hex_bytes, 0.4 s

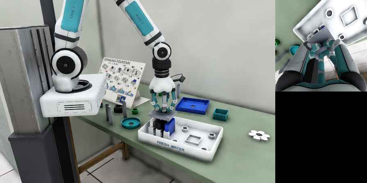R 93 376 817, 2 100 3, -54 4 -84, 10, tips 0 -14 147, 22 -6 147, 7 11 146, -7 11 146, -22 -6 147. Base. Camera 506, -1 34 94, 100 4 0

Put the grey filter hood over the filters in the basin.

7EE808883800800800ED480080080080080080080D80080D7F27FF80D800800800800800800
